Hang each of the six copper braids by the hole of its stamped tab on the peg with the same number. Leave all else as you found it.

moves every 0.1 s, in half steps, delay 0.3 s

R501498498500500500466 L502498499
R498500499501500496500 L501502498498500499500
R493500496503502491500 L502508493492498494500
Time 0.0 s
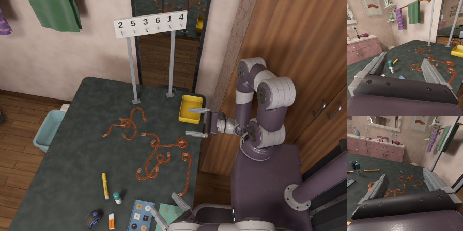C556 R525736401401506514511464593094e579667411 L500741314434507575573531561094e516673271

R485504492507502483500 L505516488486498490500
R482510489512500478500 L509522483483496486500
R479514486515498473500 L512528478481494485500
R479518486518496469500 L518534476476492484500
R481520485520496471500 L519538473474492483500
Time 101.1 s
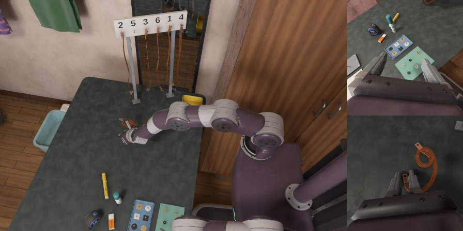C556 R446792414453575546570500571022e515694378 L509764298440563549578532554094e517664271

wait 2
R504492499
R504478499
R501458502502500501500
R501442502507502502500
R502422499511500501500
R506410498515498500500
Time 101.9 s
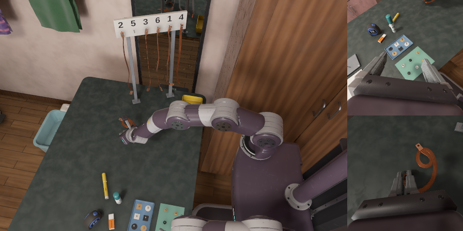C556 R446791414453575546570500572012e515692378 L509764298440563549578532554094e517664271

R511400501519496500500
R513394502521496500500
R514388504521496502500
R514388506520496502500
R515390508520494504500
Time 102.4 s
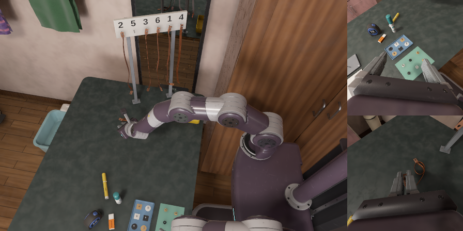C556 R447770414451569553568493573012e517675375 L509764298440563549578532554094e517664271

R514388510520494504500
R515390514518496505500
R517388516519498507500
R520390517519498507500
R521390521517498507500
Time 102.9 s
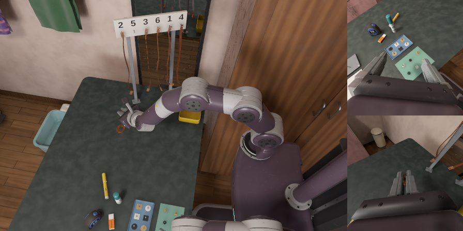C556 R450743415446558561565483574012e525654372 L509764298440563549578532554094e517664271

R522390523517498509500
R524392524517498509500
R527392525517500509500
R530394529519500509500
R533394532520500511500
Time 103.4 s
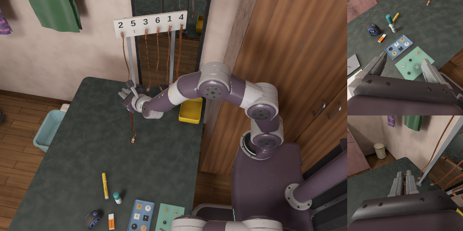C556 R455711420440542568564474572012e538637371 L509764298440563549578532554094e517664271

R533398534520502511500
R533398540520502511500
R533402546522504510500
R534408557526506509500
R531418566528508510500
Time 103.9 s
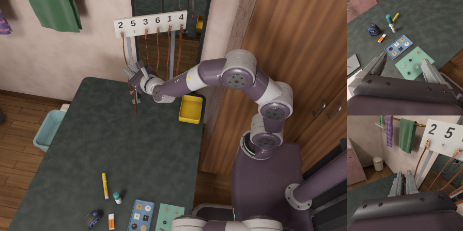C556 R462685427437526573566469569012e552625371 L509764298440563549578532554094e517664271

R522444564526510511500
R513472557524510509500
R506496546519508507500
R501510537514506506500
R498514528
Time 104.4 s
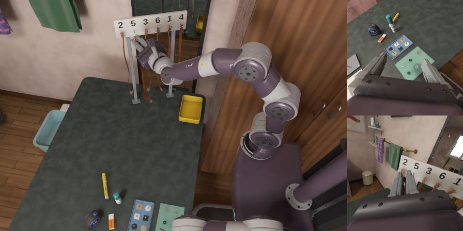C556 R470660444440501580573460555012e559622375 L509764298440563549578532554094e517664271

R498516521
R498512515
R499508511
R502502506
hold
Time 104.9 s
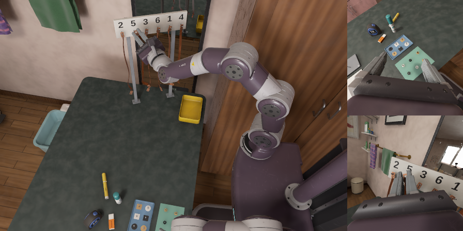C556 R470663454444491582577457548012e553628381 L509764299440563549578532554094e517664271

Re507520496
Re507520496
R501498498
hold
hold
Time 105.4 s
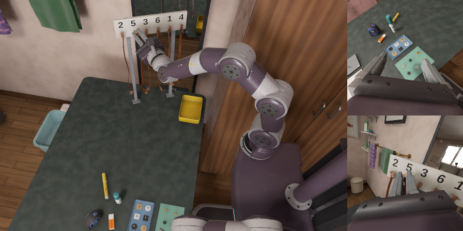C556 R470664456444490582577457548012e552629382 L509764298440563549578532554094e517664271

hold
hold
hold
hold
hold
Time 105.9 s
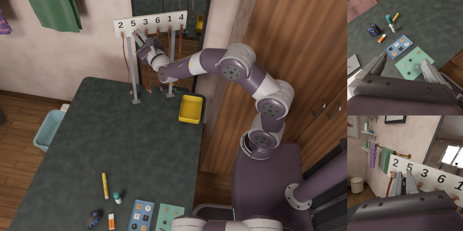C556 R470664456444491582577457548012e552630382 L509764298440563549578532554094e517664271

hold
hold
hold
hold
hold
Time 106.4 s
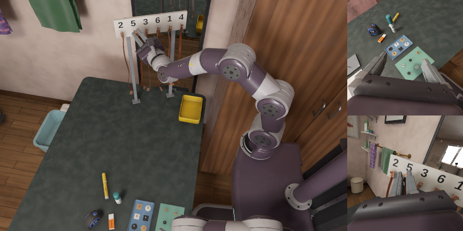C556 R470664456444491582577457548012e552630382 L509764298440563549578532554094e517664271

hold
R499504504
R497510509
R495512510
R499506509
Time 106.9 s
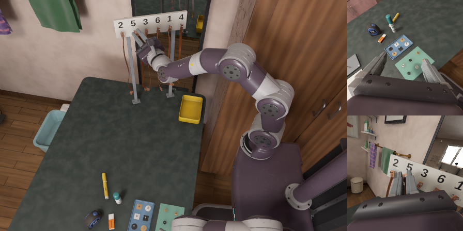C556 R470664456444491582577457548012e552630382 L509764298440563549578532554094e517664271

R500504508
R500506508
R499506511
R499504511
R500502508
